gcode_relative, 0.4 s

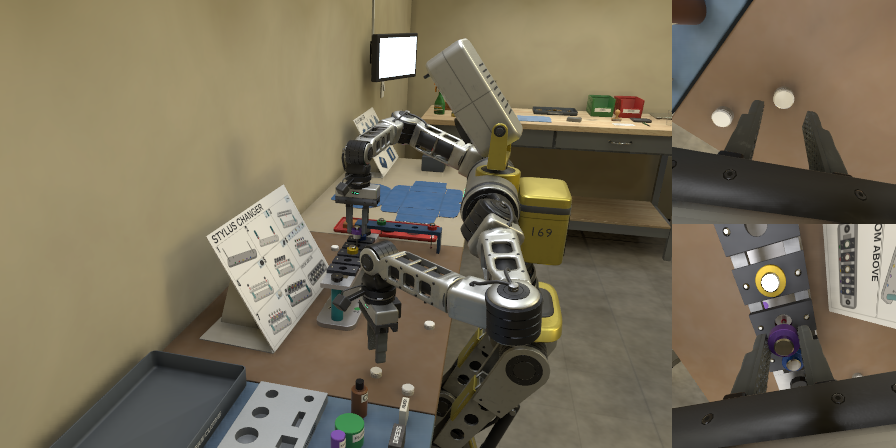R 387 -22 176, 0 0 -100, 100 -1 0, 29. L 249 363 61, 0 0 -100, 51 -86 0, 40. Base. Camera 63 1332 707, 26 -90 -35, -96 -27 0

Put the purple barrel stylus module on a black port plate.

T1 G91 G1 X0.0 Y0.7 Z-29.5 A0.0 B0.0 C0.0 S0.0
